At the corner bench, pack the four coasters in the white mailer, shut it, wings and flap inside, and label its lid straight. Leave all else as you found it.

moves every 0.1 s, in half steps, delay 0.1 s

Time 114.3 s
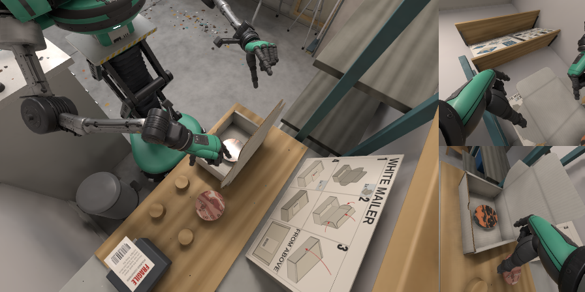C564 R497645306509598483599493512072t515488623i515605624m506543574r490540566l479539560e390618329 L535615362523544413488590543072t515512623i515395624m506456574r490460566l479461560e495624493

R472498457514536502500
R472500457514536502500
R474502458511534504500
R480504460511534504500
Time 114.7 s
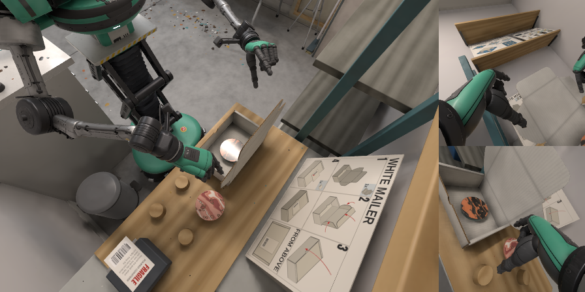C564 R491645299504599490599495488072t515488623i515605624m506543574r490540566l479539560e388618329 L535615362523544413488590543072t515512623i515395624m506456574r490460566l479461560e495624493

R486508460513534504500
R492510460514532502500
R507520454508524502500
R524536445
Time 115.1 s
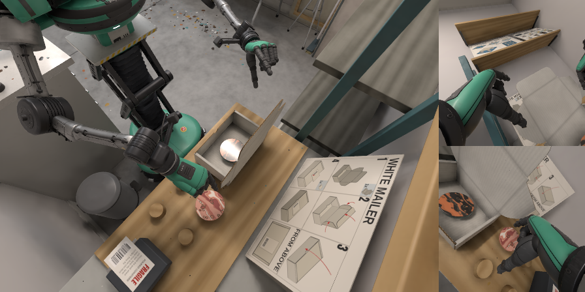C564 R489647290501600500594499465072t515488623i515605624m506543574r490540566l479539560e389617328 L535615362523544413488590543072t515512623i515395624m506456574r490460566l479461560e495624493

R543548445500502500500
R555552449
R545538464
R522516484
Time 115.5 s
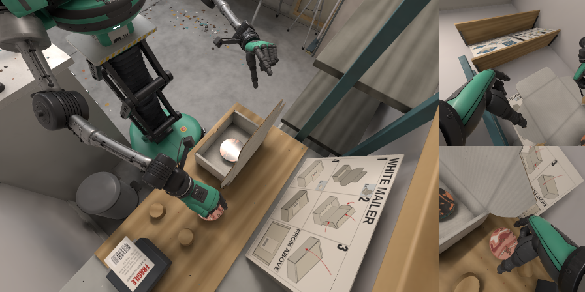C564 R498657279500600501593501462072t515488623i515605624m506543574r490540566l479539560e401613330 L535615362523544413488590543072t515512623i515395624m506456574r490460566l479461560e494624493

hold
hold
hold
hold
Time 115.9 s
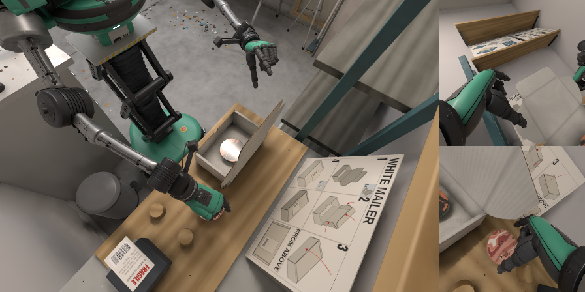C564 R499657278500600500593500462072t515488623i515605624m506543574r490540566l479539560e405611330 L535614362523544413488590543072t515512623i515395624m506456574r490460566l479461560e494624493

hold
hold
R500500500
hold
hold
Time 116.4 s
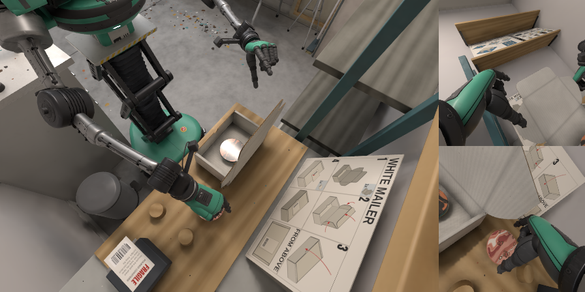C564 R499658278500600500593500462072t515488623i515605624m506543574r490540566l479539560e405611330 L535615362523544413488590543072t515512623i515395624m506456574r490460566l479461560e495624493

hold
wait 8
R500518500
R500538500
R499542502
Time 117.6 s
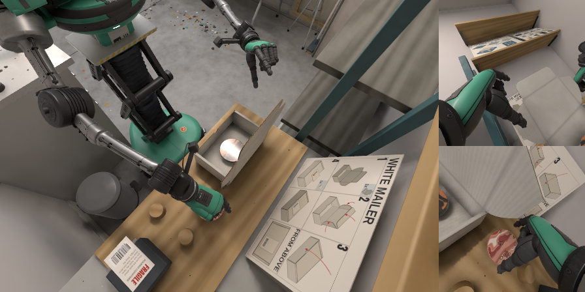C564 R499661278500600500593500462072t515488623i515605624m506543574r490540566l479539560e406611331 L535615362523544413488590543072t515512623i515395624m506456574r490460566l479461560e495624493

R499532502
R500518500
R500506500
hold
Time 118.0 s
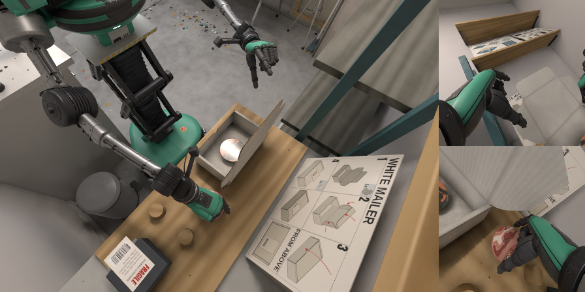C564 R499666278500600500593500462072t515488623i515605624m506543574r490540566l479539560e407612332 L535615362523544413488590543072t515512623i515395624m506456574r490460566l479461560e495624493

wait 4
Rt500503501i500496501
Rt500510502i500491502
hold
Rt500505501i500496501
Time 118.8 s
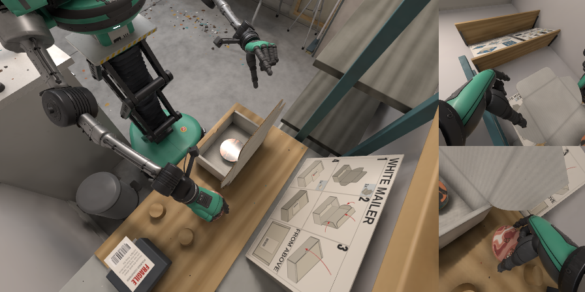C564 R499666278500600500593500462064t515492624i515600625m506543574r490540566l479539560e407612332 L535615362523544413488590543072t515512623i515395624m506456574r490460566l479461560e495624493

Rt500507502i500491502m500500499r500500499l500500499
Rt500513503i500485503m500500497r500500497l501500497
Rt500516503i500483503
Rm500500497r500500497
Rm500500497r500500497l501500497
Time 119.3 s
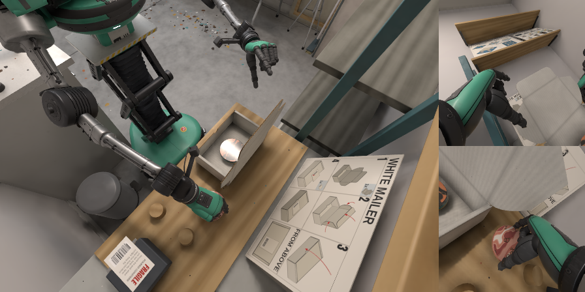C564 R499666278500600500593500462062t515493625i515598626m506543571r490540564l479539557e407612332 L535615362523544413488590543072t515512623i515395624m506456574r490460566l479461560e495624493

Rm500500497
Rm500500497r500500497
Rm500500497r499500497l500500498
hold
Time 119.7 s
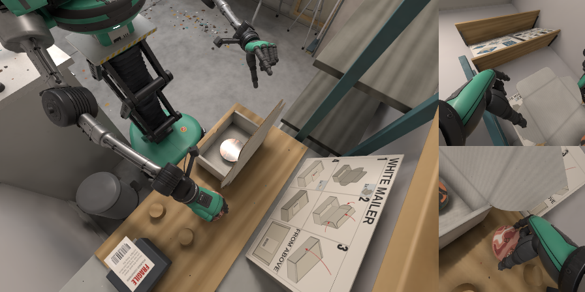C564 R499666278500600500593500462062t515493625i515598626m506543567r491540560l480539555e407612332 L535615362523544413488590543072t515512623i515395624m506456574r490460566l479461560e494624493

Rm500500497r500501497l500500498
hold
hold
Rm500501498r499501499l500501499
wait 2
Rm500501500r500502499l500501499
R498498499
R496478501
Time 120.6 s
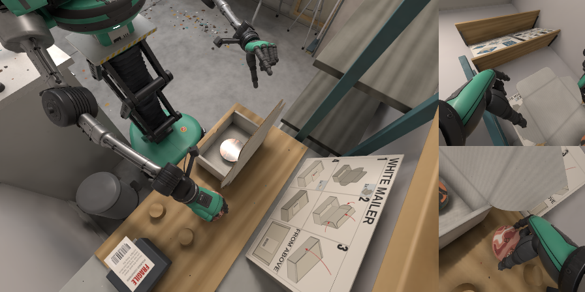C564 R499666278500600500593500462063t515493625i515598626m506544563r490542556l478540551e407612332 L535615362523544413488590543072t515512623i515395624m506456574r490460566l479461560e494624493

R492454506
R472434522
R448430542
R445434560500496500500
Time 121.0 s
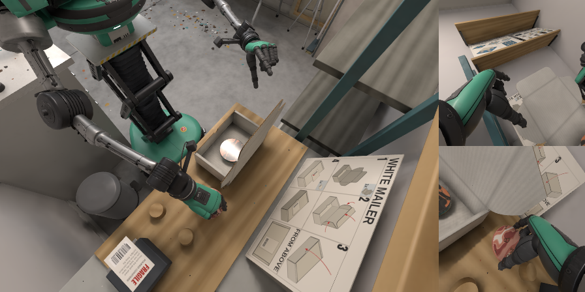C564 R497658280500600499593499462063t515493625i515598626m506545563r490543556l478541551e401614330 L535615362523544413488590543072t515512623i515395624m506456574r490460566l479461560e495624493

R459442569502492501500e438512490
R485462565502480501500
R509480556502468501500
R529492554502462501500
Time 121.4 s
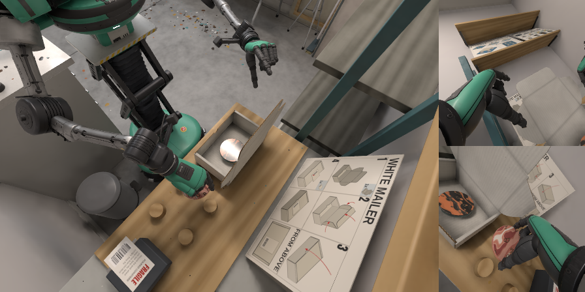C564 R488647293501600499595499469063t515493625i515598626m506545563r490543556l478541551e388618328 L535614362523544413488590543072t515512623i515395624m506456574r490460566l479461560e494623493

R539494555502462501500
R541496554502462501500
R543498556502462501500
R543498556500462500500
